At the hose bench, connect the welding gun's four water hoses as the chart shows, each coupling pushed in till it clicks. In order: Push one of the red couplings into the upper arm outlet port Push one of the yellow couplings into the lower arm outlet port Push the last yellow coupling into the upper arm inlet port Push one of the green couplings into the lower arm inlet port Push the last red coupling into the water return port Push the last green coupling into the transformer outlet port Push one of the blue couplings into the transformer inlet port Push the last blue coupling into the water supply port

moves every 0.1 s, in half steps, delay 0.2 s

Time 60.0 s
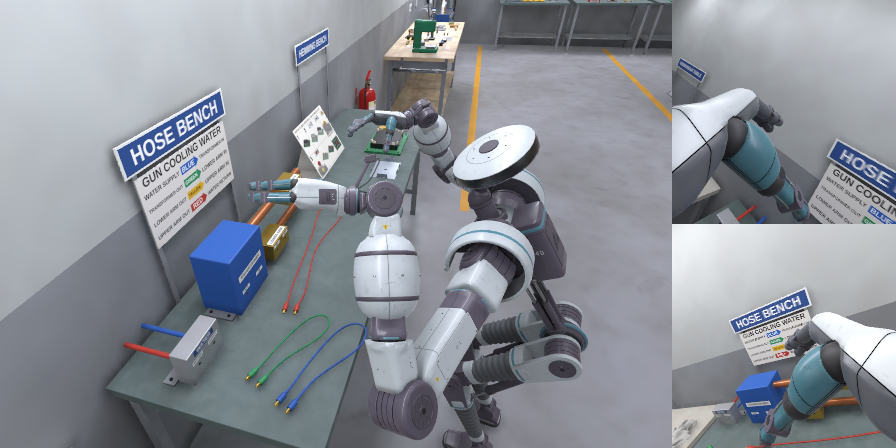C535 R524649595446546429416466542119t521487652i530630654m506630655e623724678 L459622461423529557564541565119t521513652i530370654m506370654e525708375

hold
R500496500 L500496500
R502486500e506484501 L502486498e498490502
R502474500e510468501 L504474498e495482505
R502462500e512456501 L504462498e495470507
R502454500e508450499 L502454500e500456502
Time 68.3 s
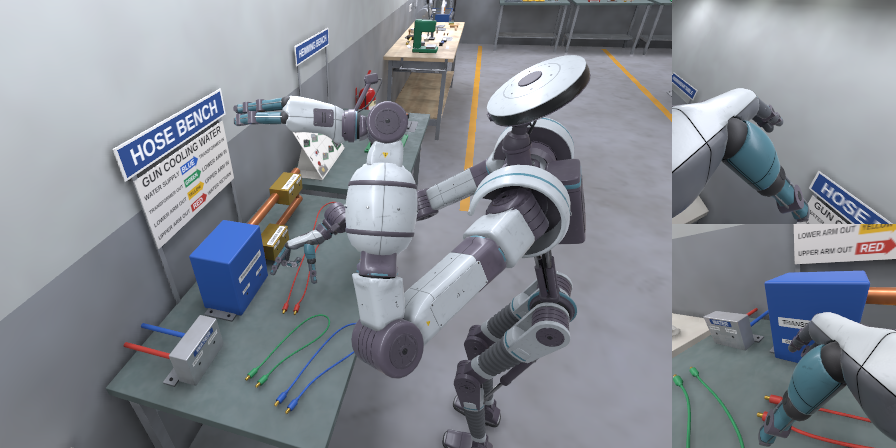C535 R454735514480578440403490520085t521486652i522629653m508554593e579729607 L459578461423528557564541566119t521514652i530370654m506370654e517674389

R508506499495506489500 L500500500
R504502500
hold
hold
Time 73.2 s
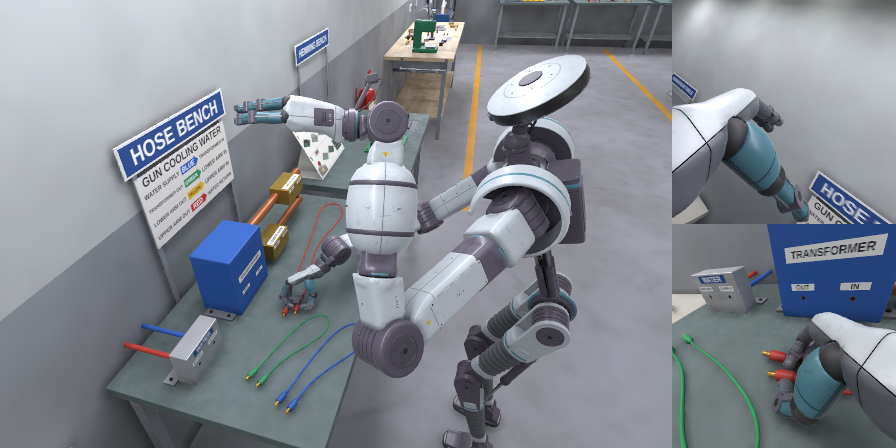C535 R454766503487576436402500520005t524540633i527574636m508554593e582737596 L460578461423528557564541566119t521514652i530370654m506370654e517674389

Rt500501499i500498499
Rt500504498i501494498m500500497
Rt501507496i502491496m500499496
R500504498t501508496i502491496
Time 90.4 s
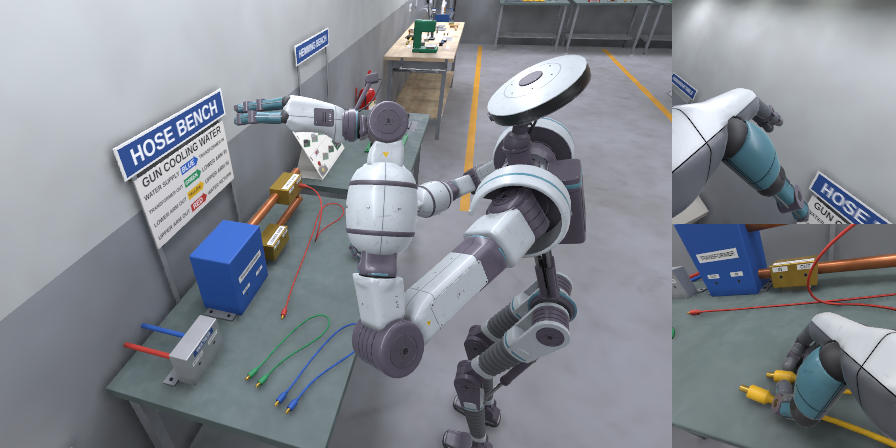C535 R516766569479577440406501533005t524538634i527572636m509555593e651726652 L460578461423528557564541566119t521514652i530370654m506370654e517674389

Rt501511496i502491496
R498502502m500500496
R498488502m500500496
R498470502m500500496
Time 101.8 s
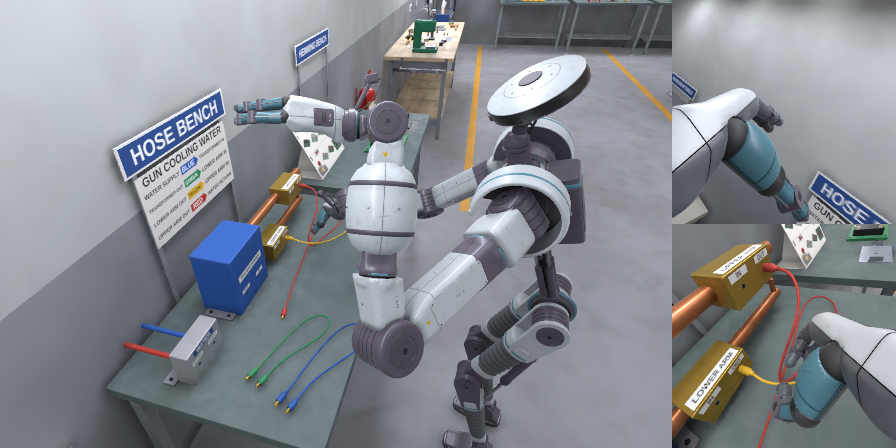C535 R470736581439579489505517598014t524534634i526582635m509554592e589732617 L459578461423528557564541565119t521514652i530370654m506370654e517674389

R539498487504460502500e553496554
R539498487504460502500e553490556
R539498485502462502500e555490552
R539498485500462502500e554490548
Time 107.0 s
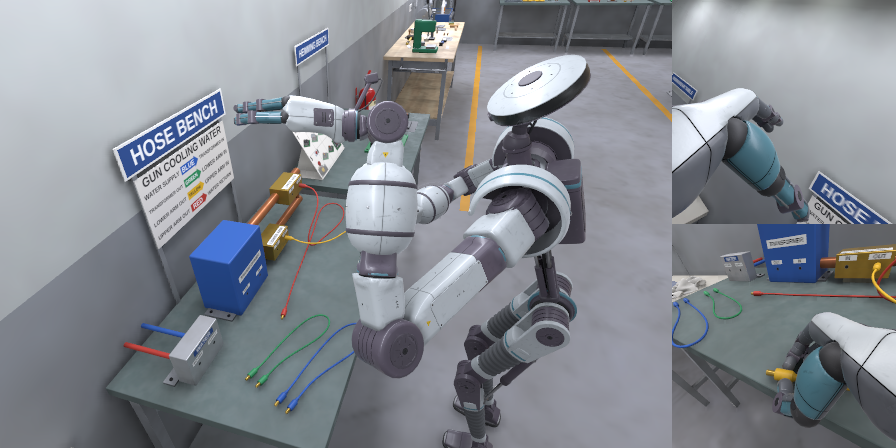C535 R525767543497576436400500505003t524540633i527572635m509553589e641726651 L459578461423528557564541566119t521514652i530370654m506370654e517674389

Rm500500496
R500488500m500500496
R500470500
R498452500m500500496
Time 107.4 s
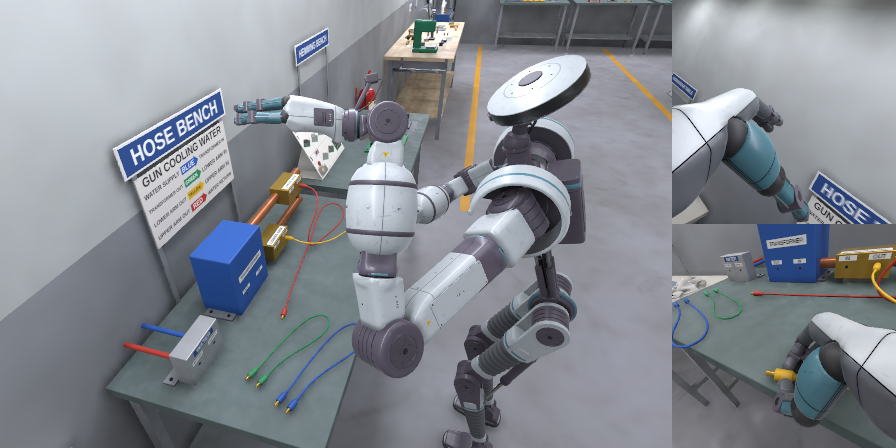C535 R525765543497576436400500505003t524540633i527572635m509554584e641725651 L459578461423528557564541566119t521514652i530370654m506370654e517674389

R500444500
R500458500m500501497
R500482500
hold
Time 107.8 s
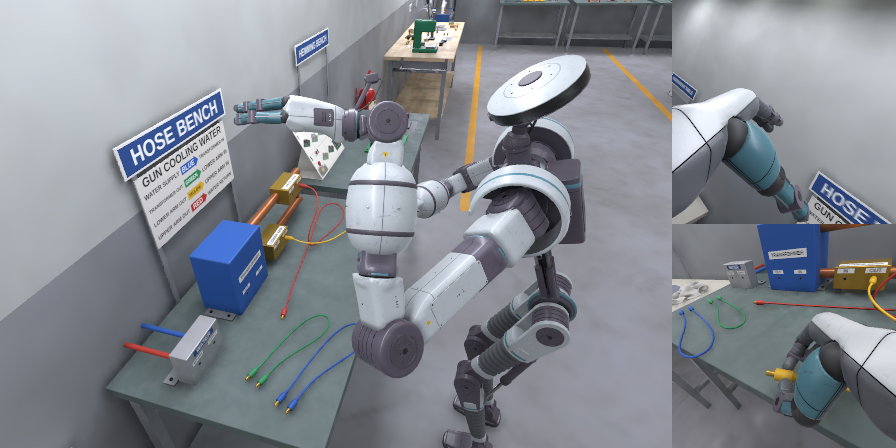C535 R525756543497576436400500505003t524540633i527572635m509554580e639723653 L459578461423528557564541566119t521514652i530370654m506370654e517674389

Rm500501499
R500500500t501509496
R491484509502508498500t502515493i503486492m500501500
R479464525502520498500t503521489i504481488
R468446538502530496500e490498499
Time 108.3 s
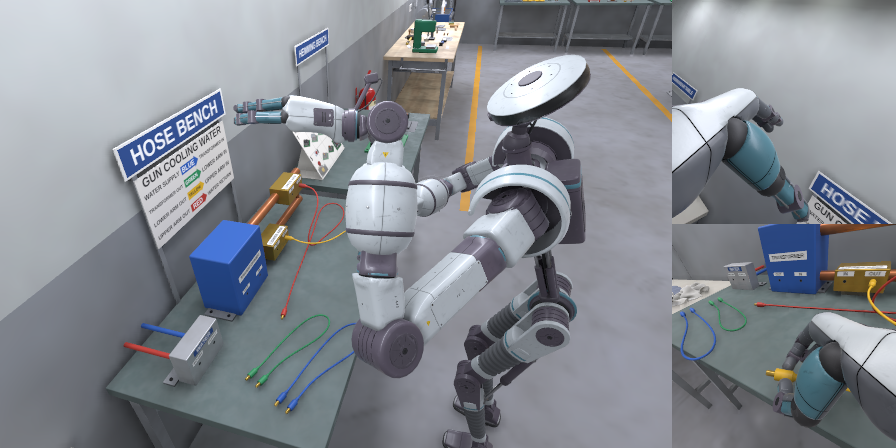C535 R524754544496577436400501507003t524540633i527572635m509555579e639723653 L459578461423528557564541566119t521514652i530370654m506370654e517674389

R461438545503534494500t504521490i504480489
R457434547503538494500m500500499
R459436547501540492500
R461444545501540492500
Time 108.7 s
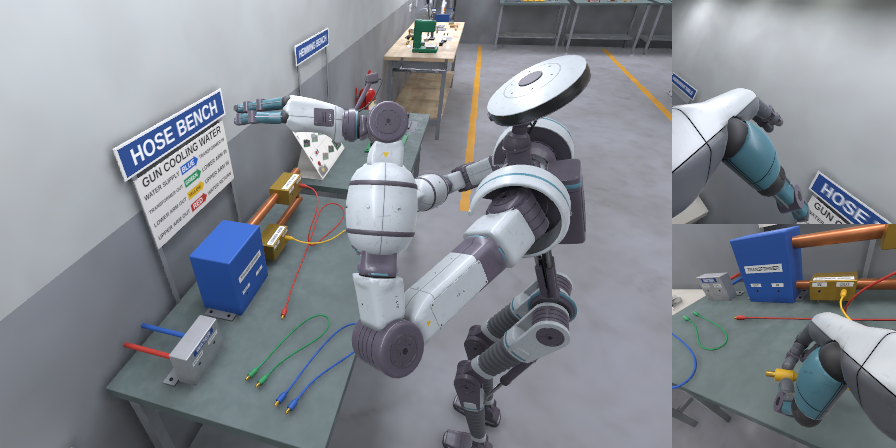C535 R517744552486578439404504527003t523541633i527571635m509556579e635723652 L460578461423528557564541566119t521514652i530370654m506370654e517674389

R461450545501538494500
R465460544501538494500e456498489
R467466542501538492500e456498487
R469474542501540492500e456502483
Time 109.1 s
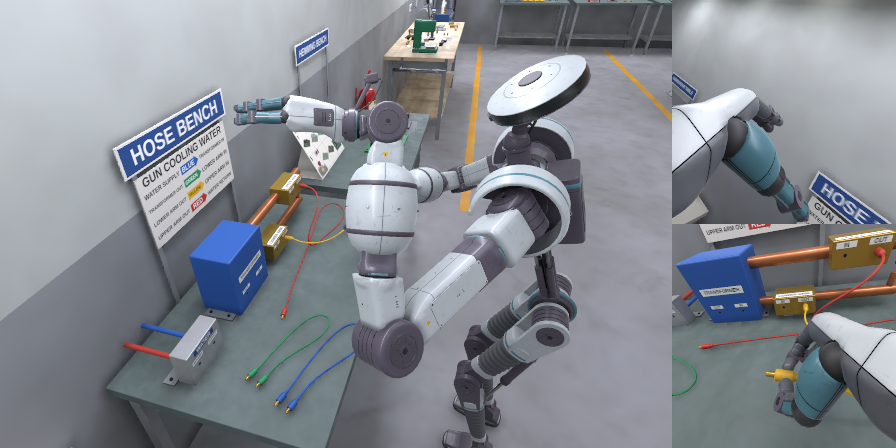C535 R508731563472579445417509555003t523541633i527571635m509556578e628723650 L460578461423528557564541566119t521514652i530370654m506370654e517674389

R469478542499540494500e457504481
R471486540499540492500e457506479
R471486540499538492500e455504477
R471484540499538494500e455502477
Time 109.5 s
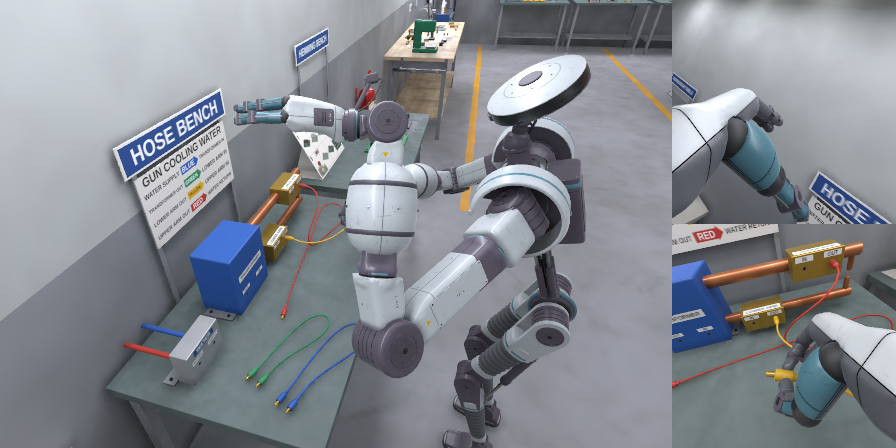C535 R502727571463580452434514574003t523541633i527571635m509556578e619724646 L459578461423529557564541566119t521514652i530370654m506370654e517674389

R471486542497540494500e453502477
R471484540497540492500e451500476
R469486540497538492500e451498474
R469484540495538495500e451496474
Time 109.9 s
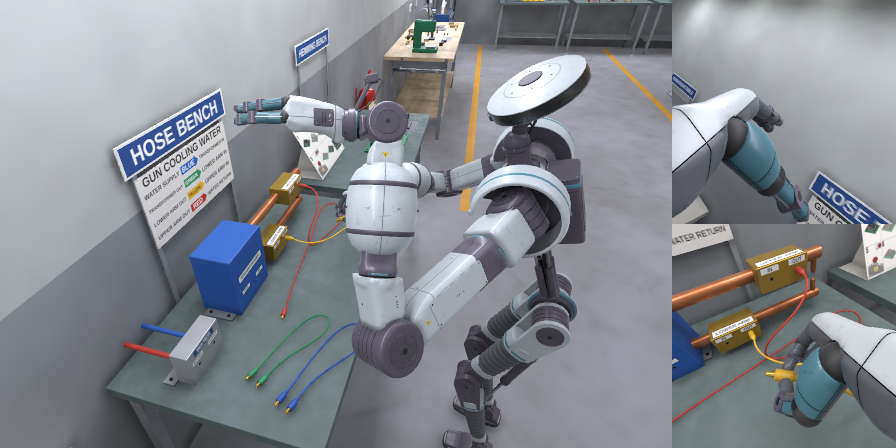C535 R495724581454581463461519590003t523541633i527571635m509556578e610725641 L459578461423529557564541566119t521514652i530370654m506370654e517674389

R471486540495540495500e452496473
R471486540495540495500e453494473
R469484540496540497500
R463488543496538497500
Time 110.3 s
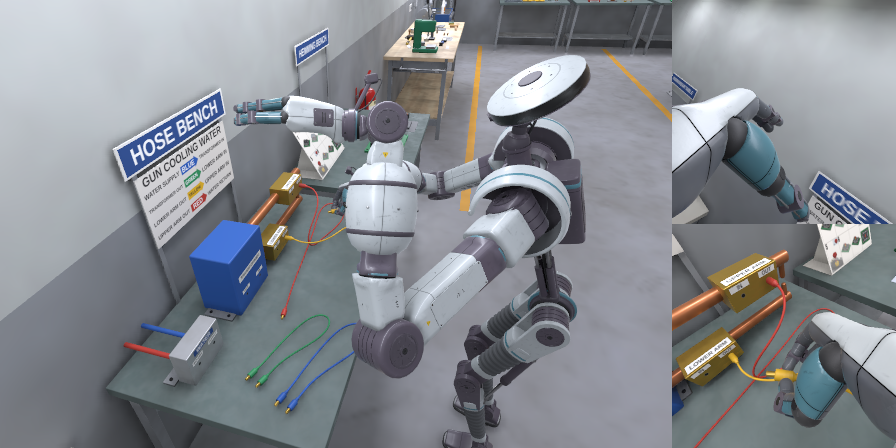C535 R489721589449581472485524596003t523541633i527571635m509556578e601724636 L459578461423528557564541566119t521514652i530370654m506370654e517673389

R455488546496538497500
R442492551496538497500e444480472
R428496557496536497500e440474473
R426502553496530498500e447474474
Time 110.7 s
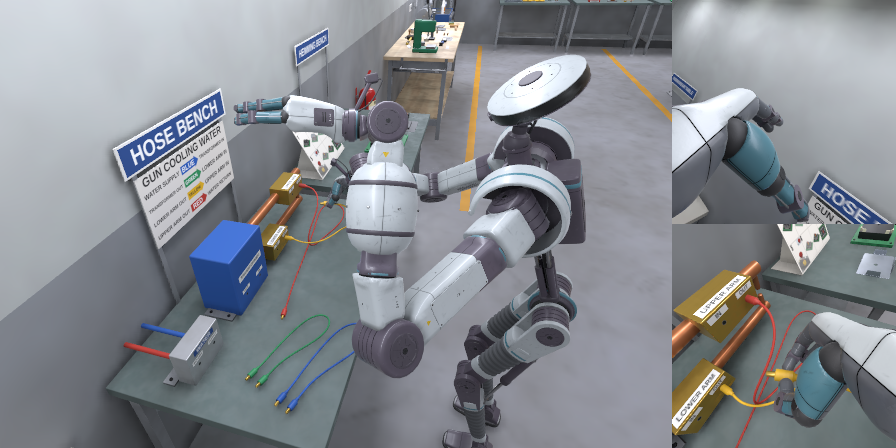C535 R480718599444581483512528595003t523541633i527571635m509556578e591722630 L460578461423528557564541566119t521514652i530370654m506370654e517674389

R431504547496522500500e455476477
R444504537498516500500e464478482
R455504528500512500500e472482487
R472502517
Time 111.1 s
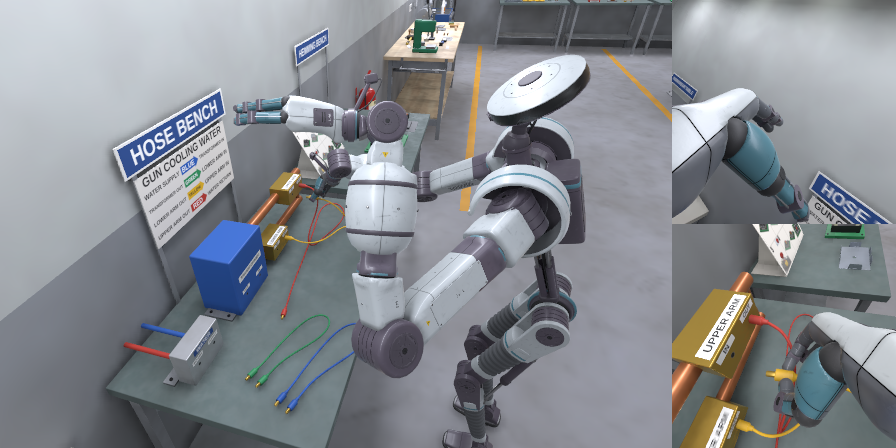C535 R465719610443582491531532590003t523541633i527571635m509556578e581716625 L459578461423529557564541566119t521514652i530370654m506370654e517674389

R489500505500502502500
hold
hold
hold
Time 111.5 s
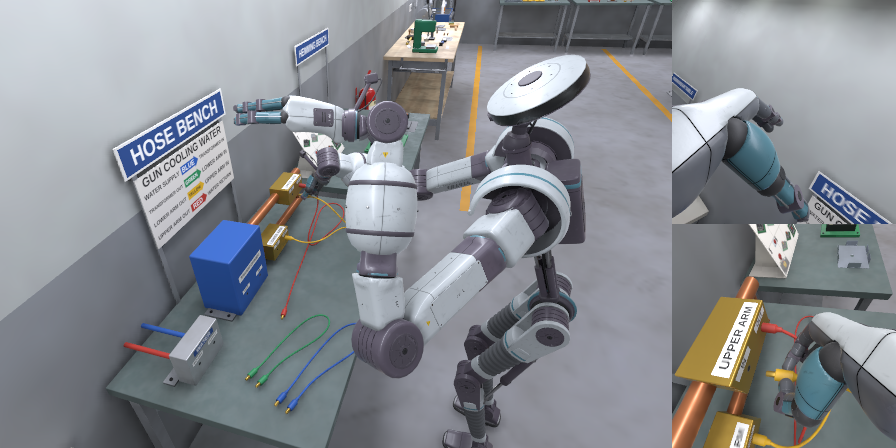C535 R460719613443582493535532588003t523541633i527571635m509556578e579715624 L459578461423528557564541566119t521514652i530370654m506370654e517674389

R489502505500504496500
R479504511499506492500
R473504511497506490500t505522489i504481489e469470492
R477504511497506490500e473468497
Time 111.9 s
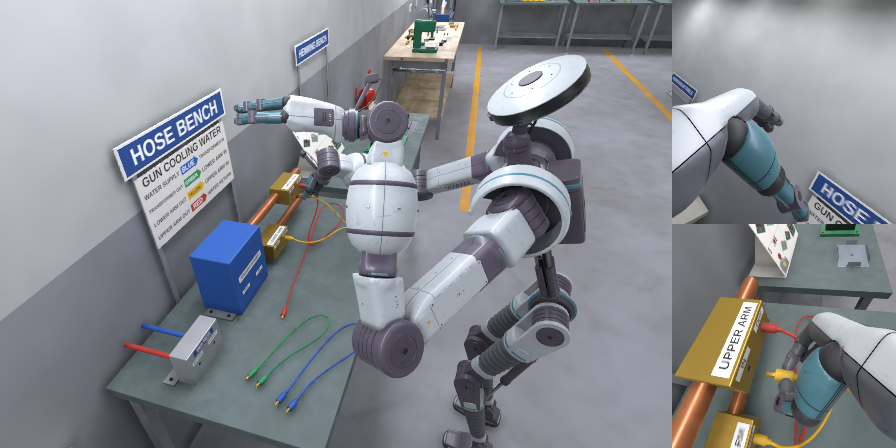C535 R459719614444582494537532587003t523541633i527571635m509556578e576713623 L460578461423528557564541566119t521514652i530370654m506370654e517674389

R487500506499504494500e484478500
hold
hold
hold
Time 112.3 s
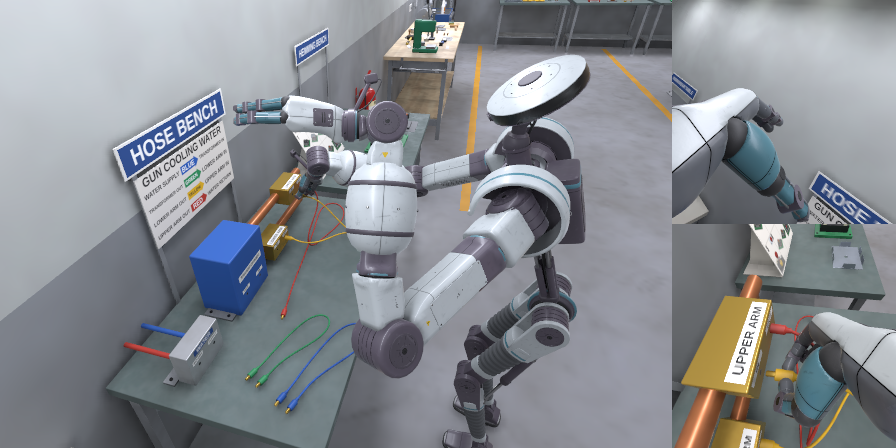C535 R455720616448585494541531586003t523541633i527571635m509556578e572709622 L459578461423529557564541566119t521514652i530370654m506370654e517674389

hold
R496500502e498492504
R492500503498500498500e497484508
R490498503e495480511
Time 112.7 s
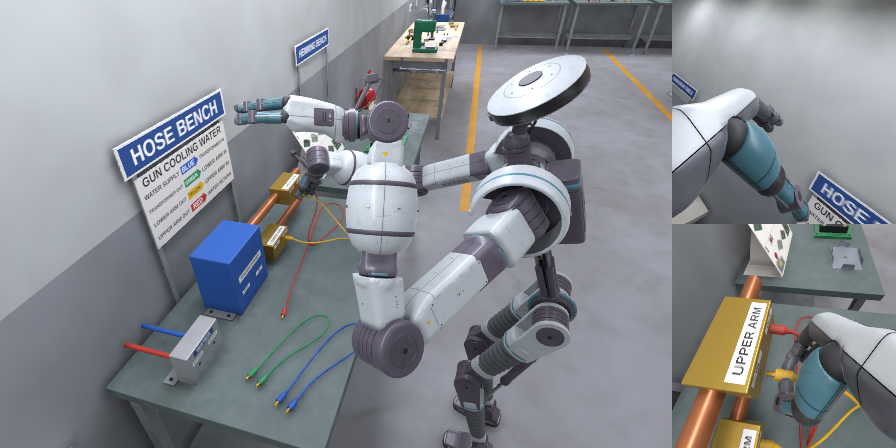C535 R455720616448585494541531586003t523541633i527571635m509556578e572709623 L459578461423528557564541566119t521514652i530370654m506370654e517674389

R490498503e495482511
R490498503500498500500e497486506
R490500503
R492500503
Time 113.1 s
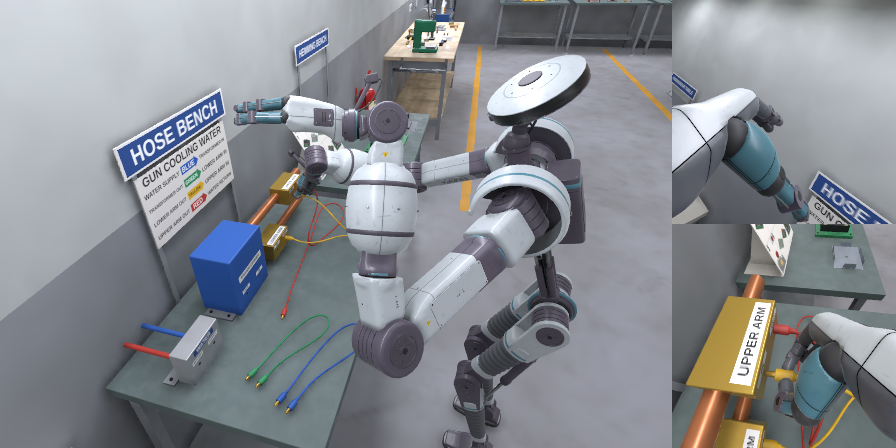C535 R453720617449586494541531586003t523541633i527571635m509556578e571705625 L459578461423528557564541566119t521514652i530370654m506370654e517674389

hold
hold
hold
hold
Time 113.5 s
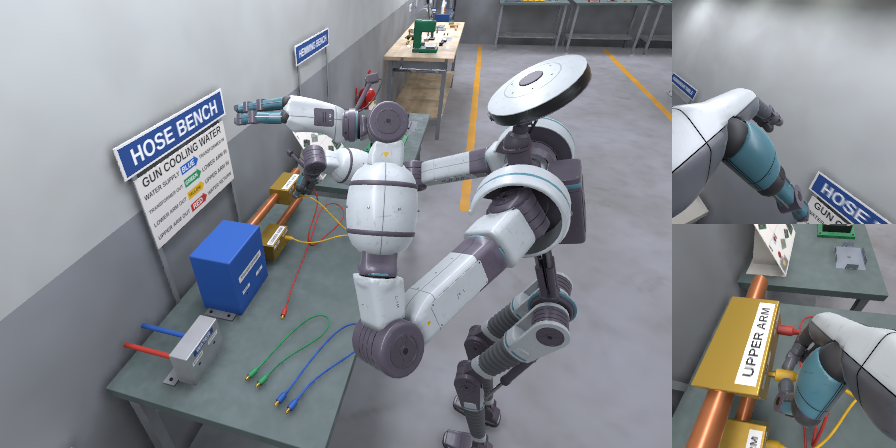C535 R452720617448585493541531586002t523541633i527571635m509556578e571704624 L460578461423528557564541566119t521514652i530370654m506370654e517674389

hold
R496500500
R492500503
R488500503
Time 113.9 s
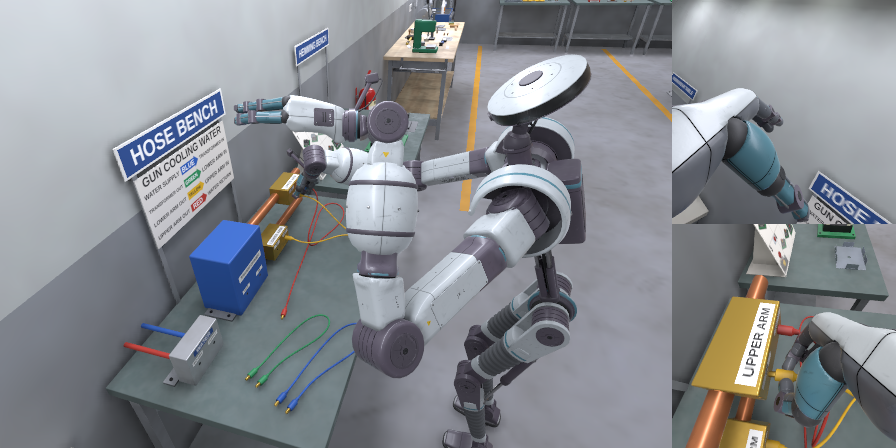C535 R452720617448585493541531586002t523541633i527571635m509556578e571704624 L460578461423528557564541566119t521514652i530370654m506370654e517674389

R488500503
R488502501e494488503
R486502502e493482507
R484502504e493480507
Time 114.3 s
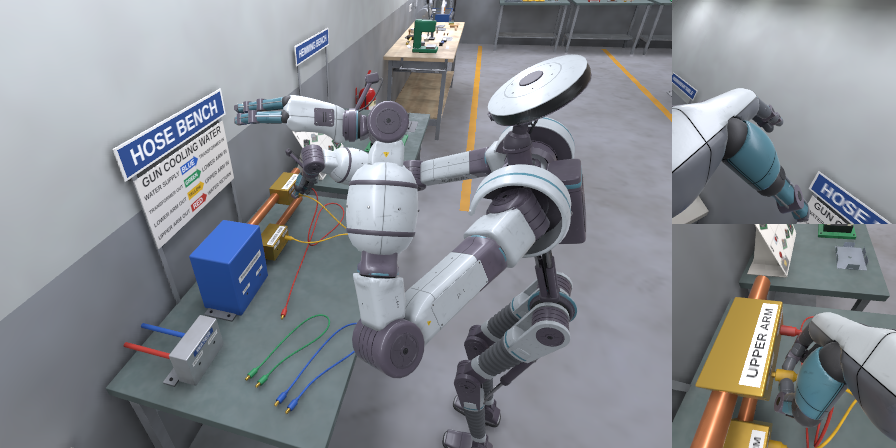C535 R451720617448585493541531586002t522541633i527571635m509556578e570703624 L460577461423528557564541566119t521514652i530370654m506370654e517674389

R482502504e493480505
R480502504e492484501
R482504504t507521489e492490497
Rt505521490
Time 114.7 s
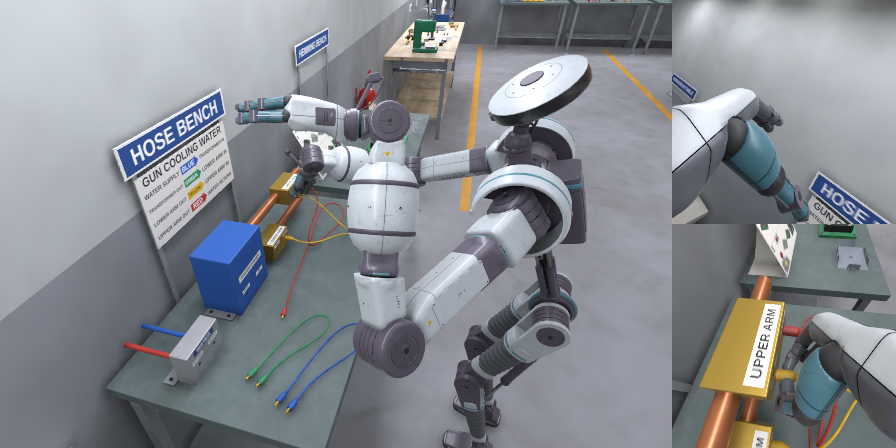C535 R449720618448585494541531586002t522541633i527571635m509556578e569700626 L460577461423528557564541566119t521514652i530370654m506370654e517674389

hold
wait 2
R490502501
R492502501
R496502500
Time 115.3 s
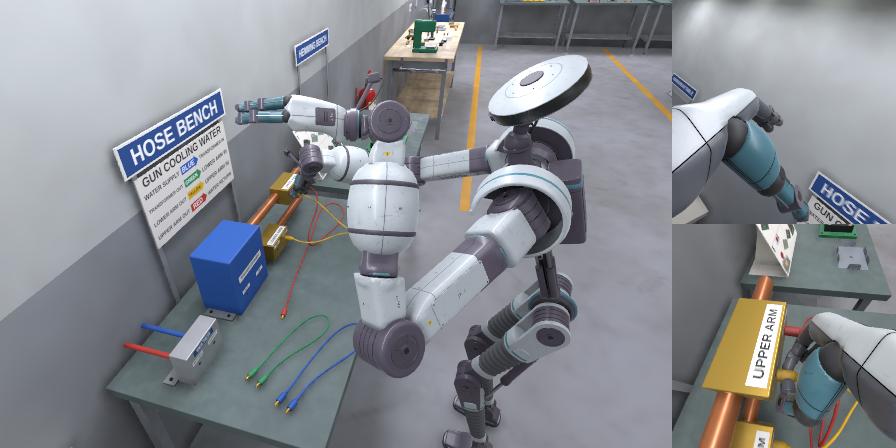C535 R449720618448585494541532586002t521541633i527571635m509556578e569700626 L460577461423528557564541566119t521514652i530370654m506370654e517674389

R498502500
R500500500
R502500500
hold
